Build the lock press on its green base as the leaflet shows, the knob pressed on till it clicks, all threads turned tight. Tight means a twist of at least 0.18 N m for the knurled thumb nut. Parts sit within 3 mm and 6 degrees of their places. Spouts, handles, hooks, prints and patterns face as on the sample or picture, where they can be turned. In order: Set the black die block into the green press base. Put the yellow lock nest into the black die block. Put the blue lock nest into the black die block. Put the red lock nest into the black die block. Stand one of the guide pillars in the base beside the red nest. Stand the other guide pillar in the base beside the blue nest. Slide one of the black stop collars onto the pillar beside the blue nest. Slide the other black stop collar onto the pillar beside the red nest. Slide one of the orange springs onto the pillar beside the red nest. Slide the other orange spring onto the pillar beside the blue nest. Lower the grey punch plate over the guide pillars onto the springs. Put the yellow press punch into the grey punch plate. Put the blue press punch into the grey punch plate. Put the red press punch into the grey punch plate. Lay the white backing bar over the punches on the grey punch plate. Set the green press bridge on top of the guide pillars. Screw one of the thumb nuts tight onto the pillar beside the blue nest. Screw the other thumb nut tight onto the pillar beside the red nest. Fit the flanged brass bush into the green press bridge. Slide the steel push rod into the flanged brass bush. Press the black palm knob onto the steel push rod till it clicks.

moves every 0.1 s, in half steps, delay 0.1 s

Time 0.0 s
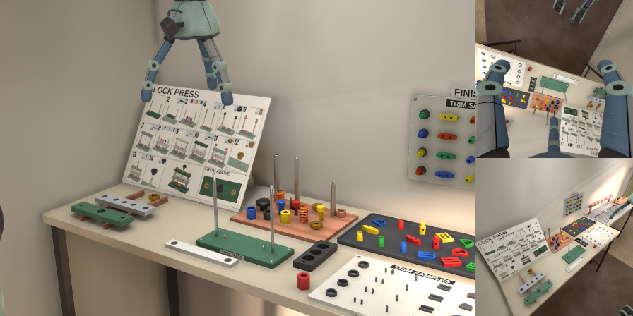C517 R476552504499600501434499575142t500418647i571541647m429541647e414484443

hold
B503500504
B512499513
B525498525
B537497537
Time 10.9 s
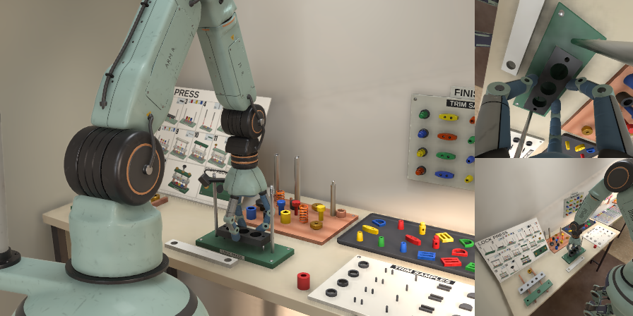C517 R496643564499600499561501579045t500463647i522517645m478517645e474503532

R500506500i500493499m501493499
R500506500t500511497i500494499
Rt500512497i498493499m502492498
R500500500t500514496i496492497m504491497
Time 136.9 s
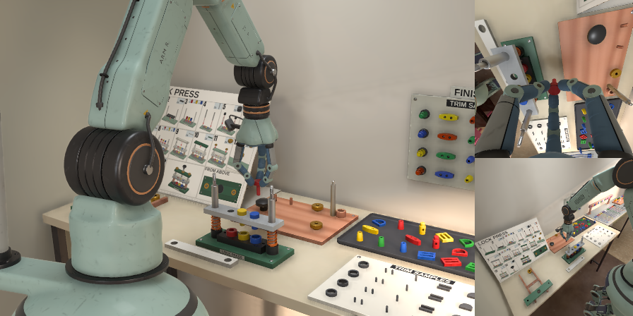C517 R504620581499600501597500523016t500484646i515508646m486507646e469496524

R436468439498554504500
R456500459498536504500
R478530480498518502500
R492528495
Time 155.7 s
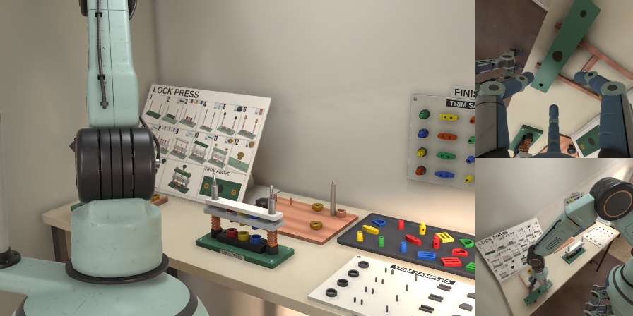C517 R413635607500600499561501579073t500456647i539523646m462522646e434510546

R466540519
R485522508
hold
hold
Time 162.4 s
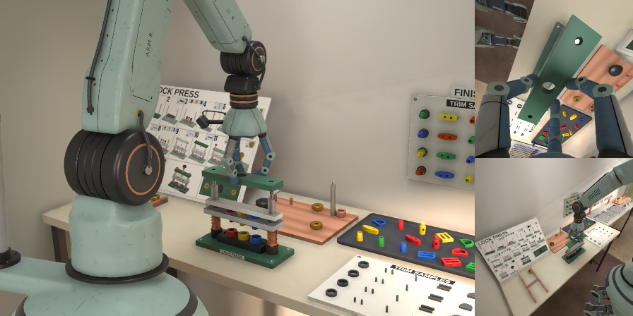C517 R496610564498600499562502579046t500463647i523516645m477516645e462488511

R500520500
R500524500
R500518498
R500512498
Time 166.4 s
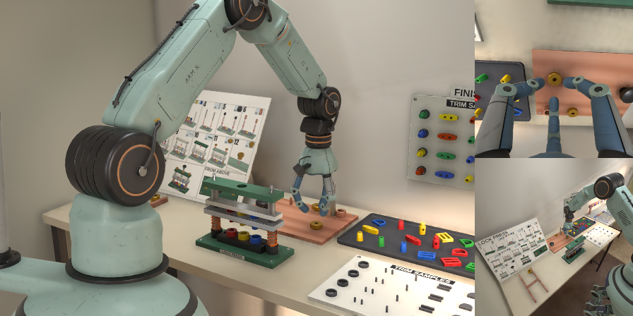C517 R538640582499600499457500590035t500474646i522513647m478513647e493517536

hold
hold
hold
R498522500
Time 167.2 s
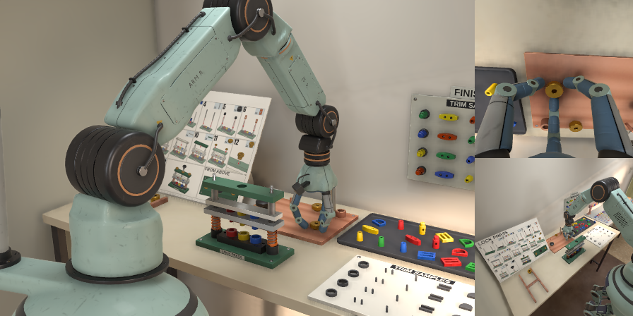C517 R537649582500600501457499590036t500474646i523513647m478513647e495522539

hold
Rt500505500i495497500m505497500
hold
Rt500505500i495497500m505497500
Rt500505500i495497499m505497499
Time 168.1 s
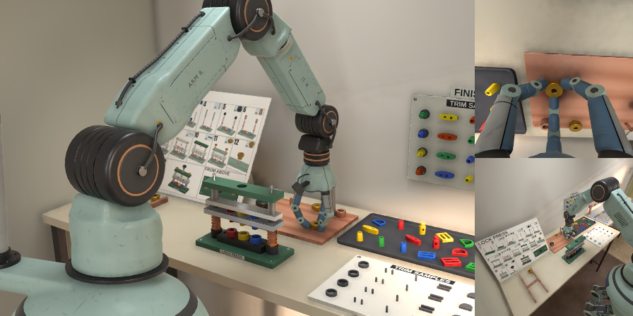C517 R537649582500600501457499590025t500480647i518510647m483510647e495522539

hold
Ri484491492
hold
hold
R500472498
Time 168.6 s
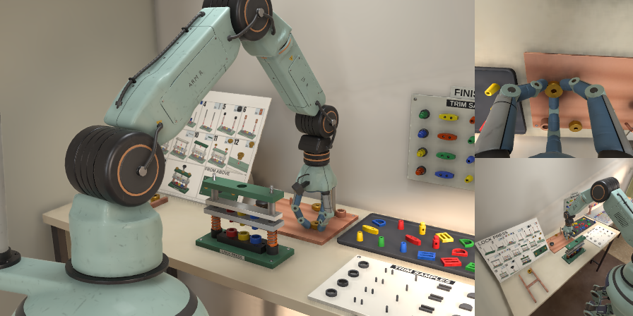C517 R537649582500600501457499590023t500480646i517510646m484509646e495522539

R498444496500498500500
R489422487500488500500
R477410473498474500500
R462412458498458500500
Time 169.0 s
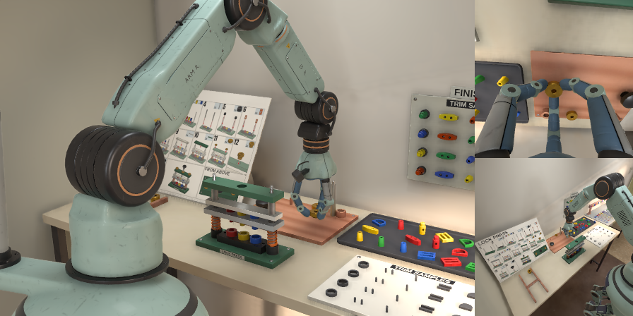C517 R536638581500600501454499589023t500480646i517509646m484509646e491516535

R451426445500448502500
R448434440500442502500
R446434438498440500500
R446432438498440500500
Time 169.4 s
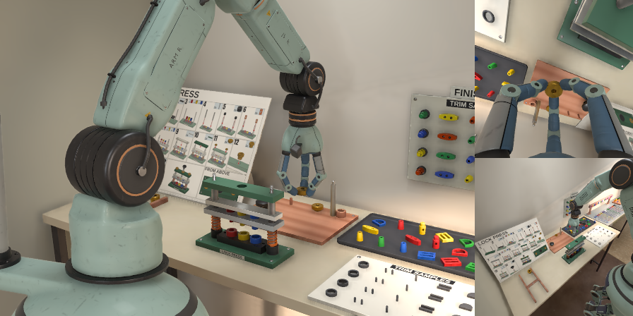C517 R527621570500600501425499566023t500480646i517509646m484509646e480500523

R446432438498438500500
R446436438498440502500
R448446440498442502500
R462484458500458502500
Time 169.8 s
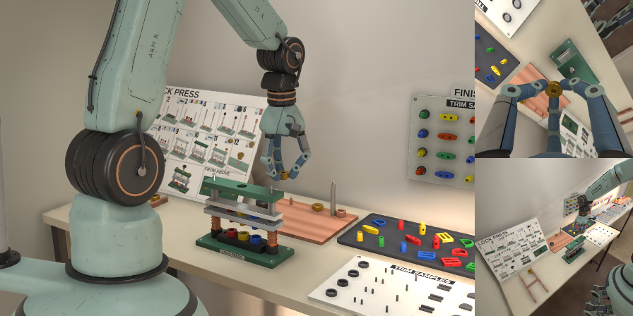C517 R515606556500600501403500526023t500480646i517509646m484509646e466489509

R482522480500478502500
R495524493
R500510500498498500500
hold
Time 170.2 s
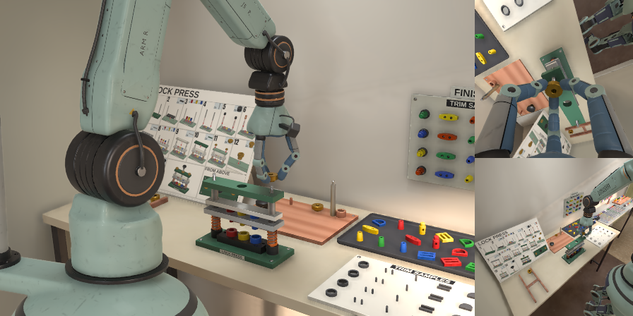C517 R510607550500600501400500505023t500480646i517509646m484509646e462486504

hold
R500502498
R502506498
R502510500
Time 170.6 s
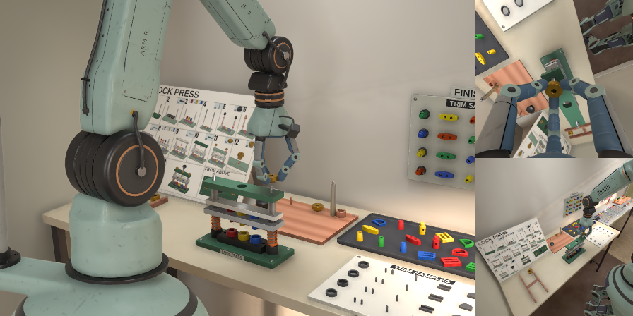C517 R510607550500600500400500505023t500480646i517509646m484509646e462487505

R500510500
R500508500
R500508500
hold
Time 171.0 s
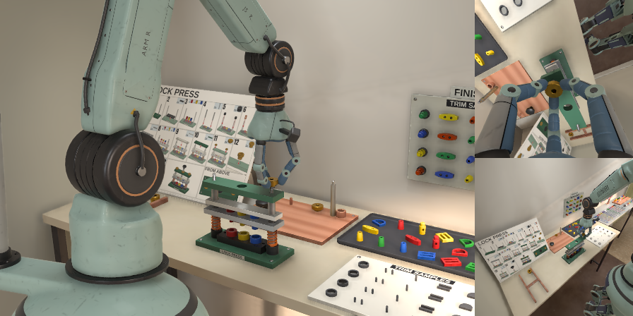C517 R510609550500600500400500505023t500480646i517509646m484509646e463487506

hold
hold
R500506500
R500510500
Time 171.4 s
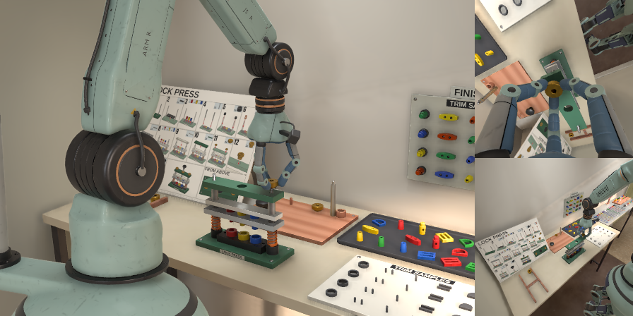C517 R510610550500600500400500505023t500480646i517509646m484509646e464487506

R500510500
R500506500500504500500
R500502500500520500500
R500500500500540500500
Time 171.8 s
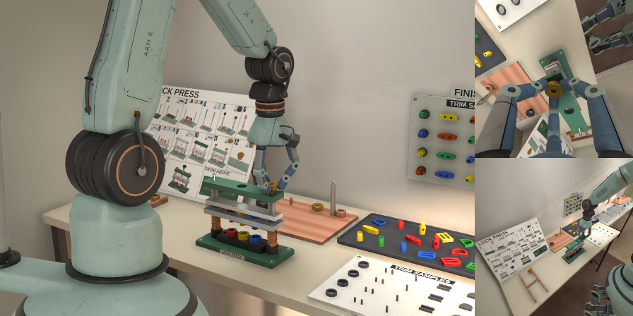C517 R510612550500600500400500508023t500480646i517509646m484510646e465488507

R500502500500562500500i485492492m516490491
R500502500500582500500
R500500498500592500500
R500500498500592500500
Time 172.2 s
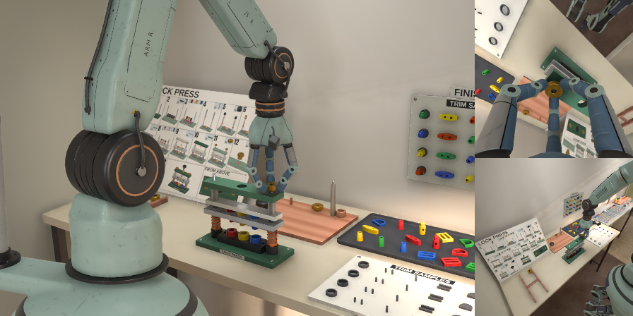C517 R510612550500600500417500556023t500480646i517509646m484509646e465488507

R500502500500594502500
R500502500500594502500
R500500498500594500500
R500500498500584500500
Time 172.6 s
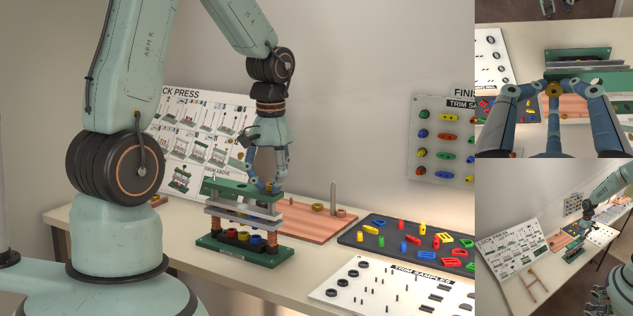C517 R510612550499600500473499596022t500481646i517510646m484510646e465488507

R500502500500554500500
R500502500500520500500
hold
hold
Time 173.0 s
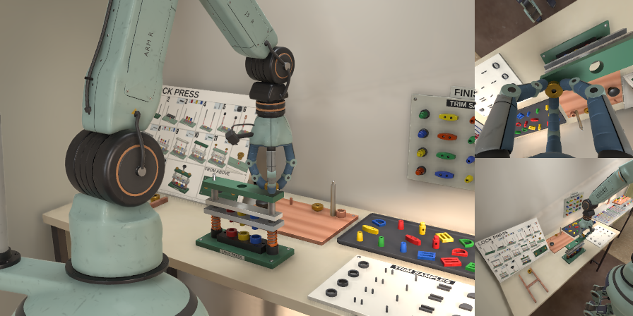C517 R510612550500600500506500600022t500481646i517510646m484510646e465488507

R512498505t500506497i492496497m508495496
R519496512t500501500i499500500m501500500
R506496523t500498500i501501500m497502501
R485498527t500498499i500504499m494503501
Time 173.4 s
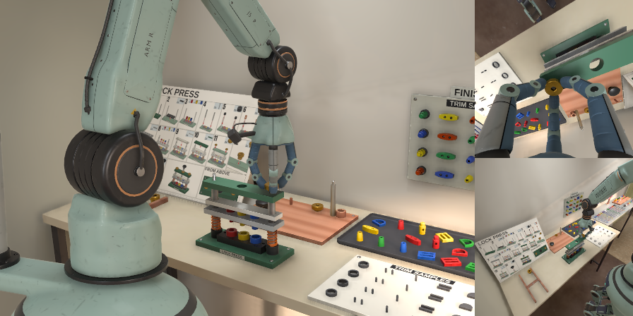C517 R511611551499600500506500600026t500477647i521508647m486509646e466488508

R465500508t500496498i506506499m489506500
R459502484t500499497i507505500m491505500
R484500460
R515500449t500499500m497501500
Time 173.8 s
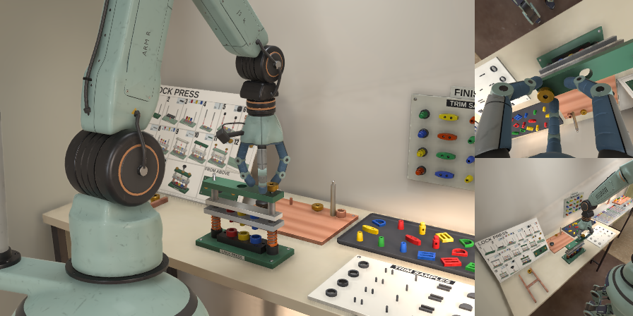C517 R505611551500600500505500600044t500470646i524514646m474517647e463487506

R542502466t500500501m501495499
R553502495m504492499
R541500530i501500500m502496499
R518500554m500498500
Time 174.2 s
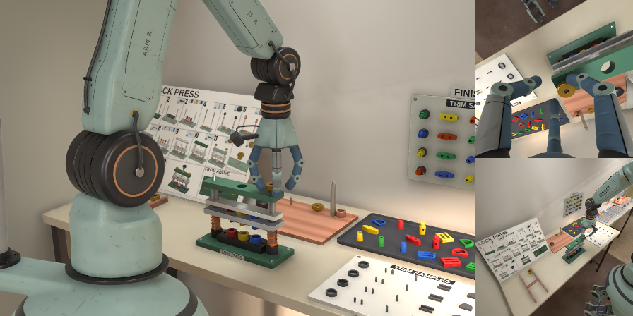C517 R512611545499600501505499600047t500469646i529514647m473517647e465487505

R488500553i492500499
R458502532i494501499
R446500498i498501500
R453500471t500507499
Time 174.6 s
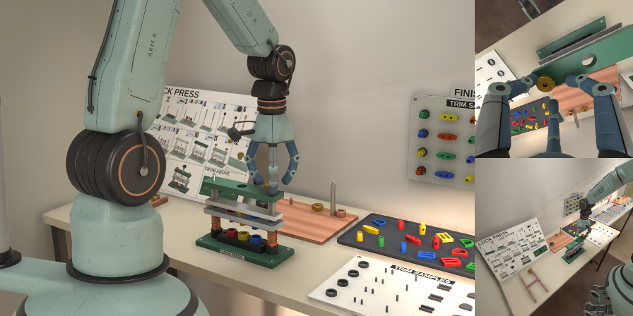C517 R509611554500600500505500600049t500463648i526515646m473515646e466489509

R483500452t500505499
R517500450t500501500
R544502466m502495499
R553502495m505492498
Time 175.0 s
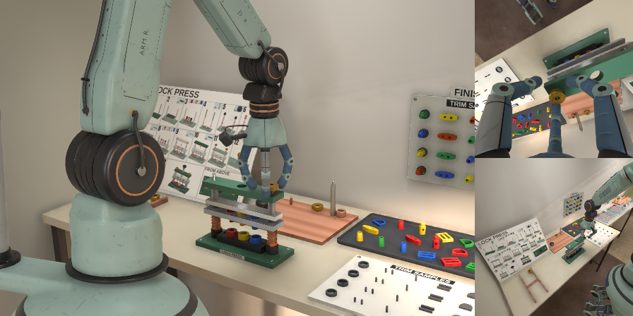C517 R507611547500600501505499600049t500470647i526516646m470522648e462486504

R541500530m502497499
R518500554
R487500551i492500499m500500501
R458502532i495500499
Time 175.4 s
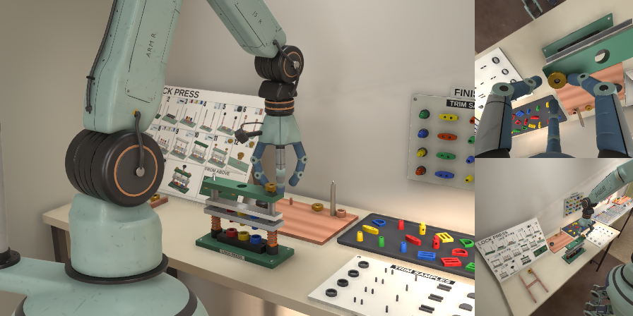C517 R514612553499600500505500600046t500470647i529516647m474515646e467489508

R448500499i498500500
R453500473t500507498
R483500454i501500500
R518500448t500501500
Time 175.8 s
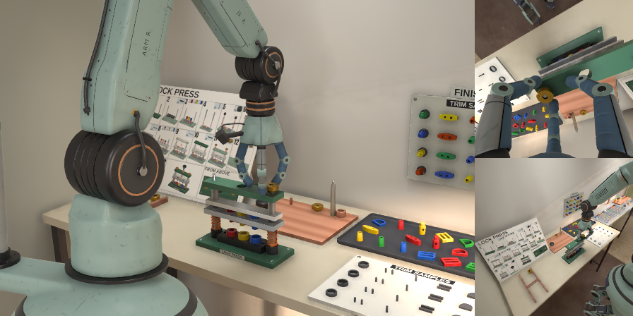C517 R504612551500600501505499600046t500470647i526516647m473517647e463487507

R544502466m501495499
R553502493m505492498
R541500530m502496499
R517500552i497500500m500499500
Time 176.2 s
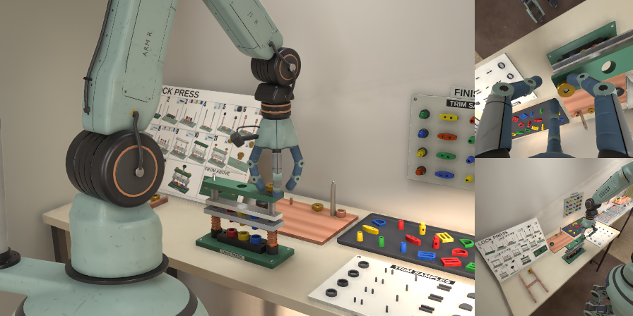C517 R513612546499600501505499600048t500470647i533514647m474516647e465487506

R487500551i492500499
R458500532i494500499
R448500499i498500500
R453500471t500507498
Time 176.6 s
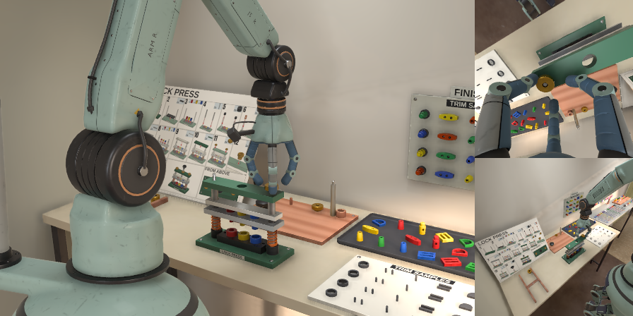C517 R509612554500600500505500600049t500464648i526515646m474515647e466489509

R485500454
R518500448t500501500
R544502466m502495499
R553502495t500499500m505492498
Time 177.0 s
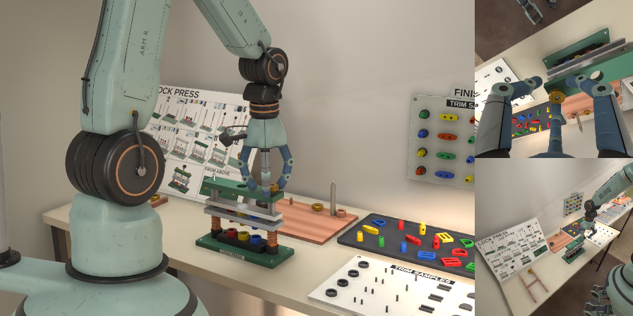C517 R507612547500600501505499600049t500470646i526515647m470523648e462486504

R539500530m502497499
R517500552
R487502551i492500498
R458502532i495501498
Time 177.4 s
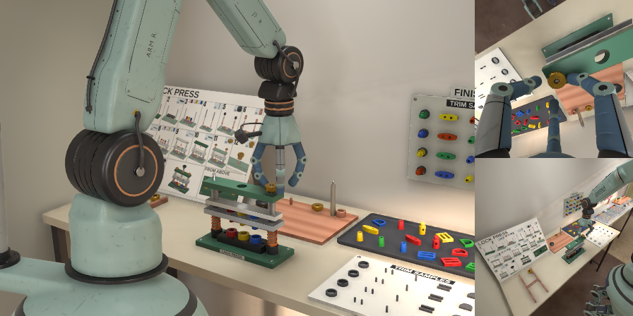C517 R514612552499600500505500600046t500469646i529515647m474515646e467489509

R448498499i498501499
R455500471t500507499i500501500
R485502452t500505499
R518500448t500501500i501500501
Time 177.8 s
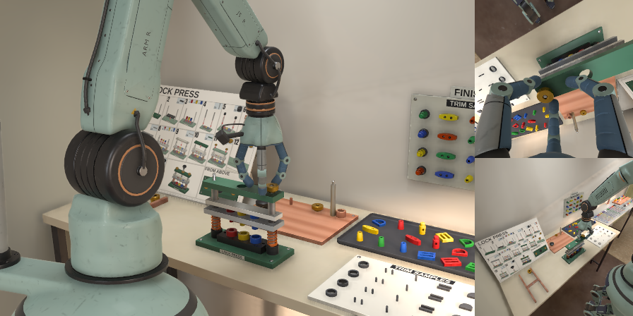C517 R505612551500600501505499600046t500469647i526515646m473517647e463487507

R542502468m501495500
R553502495m504492499
R541500530
R517500552m501499500
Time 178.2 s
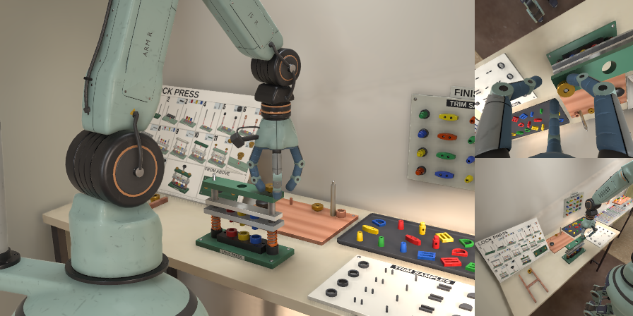C517 R513612546499600501505499600049t500470647i533513648m474516647e465488506

R487500551i492500499
R458500532i495500499
R448500499
R453500471t500507499i499501500
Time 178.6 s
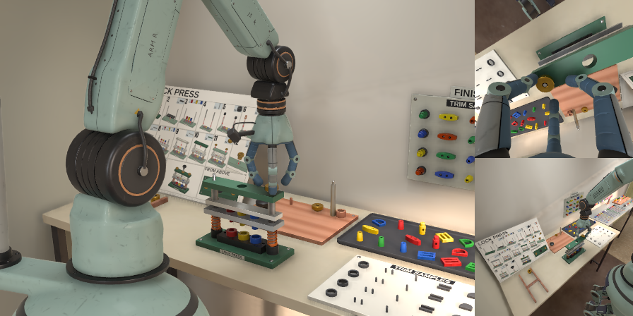C517 R509612554500600500505500600049t500463648i527515647m474515647e466489510

R483500452t500505499
R518500448t500501500
R544502466m501495499
R553502495m505492498
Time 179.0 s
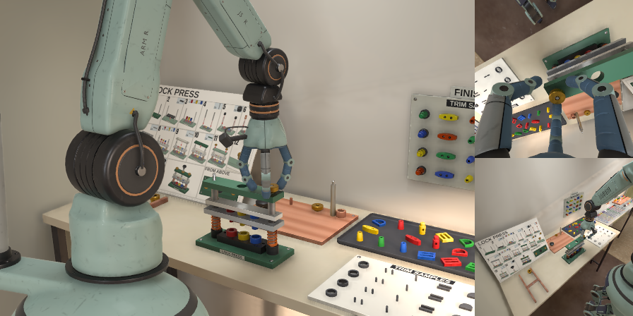C517 R508612546500600501505499600048t500470647i526515647m471521648e462486505

R539500532m502496499
R518500554m500498500
R488502553i492500499
R458502532i495500499
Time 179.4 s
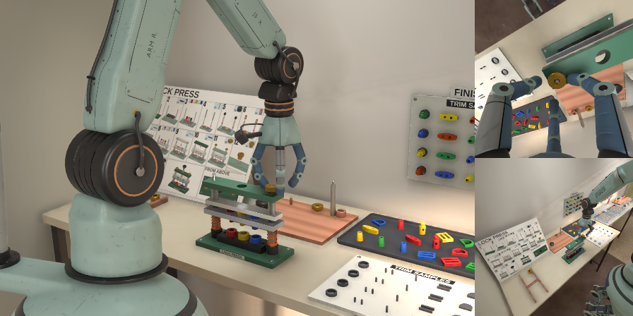C517 R514612553499600500505500600046t500470647i528516647m474515646e468489509

R448500497i499500500
R453500471t500507498i500501500
R485500454
R517500450t500501500
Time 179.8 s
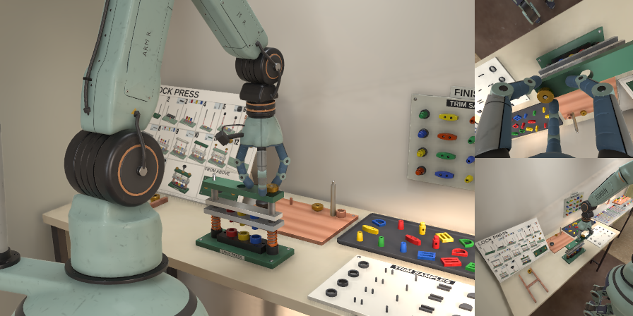C517 R505612551500600501505499600046t500469647i526515647m473517647e463487507

R542502466
R551502495m504492499
R541500530m502497499
R519500552m501499500
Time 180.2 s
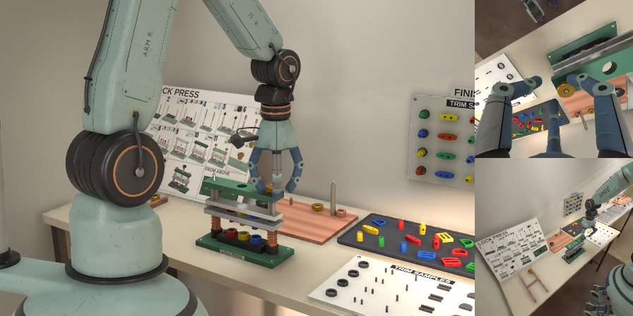C517 R512612546499600501505499600047t500470647i529515647m473516647e466488506

R487500551i492500499
R458500532i495500499m500501500
R448500499
R453500473i499501500
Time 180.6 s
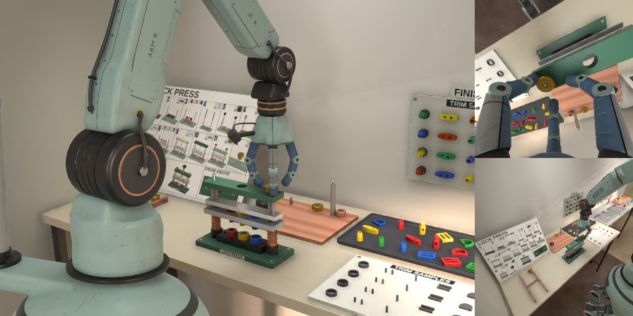C517 R509612554500600500505500600049t500463648i527515647m474515647e466489510

R483500454t500505499
R513500449t500501499
R526502483
R522502518t500499500m505492499
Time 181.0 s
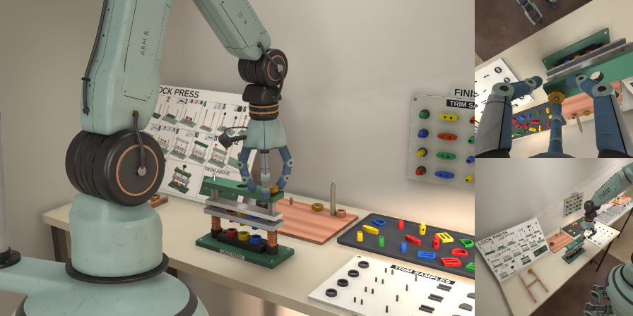C517 R507612546500600501505499600049t500470646i526516647m470522648e462487505

R513500526m503494499
Rm501498500
R502500500
hold
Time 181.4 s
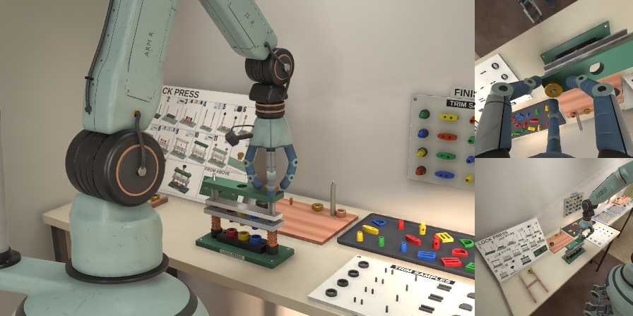C517 R510612550499600500505500600045t500469647i526516647m474515647e465488507

R500500500
hold
R510500505
R529500513
R520500522
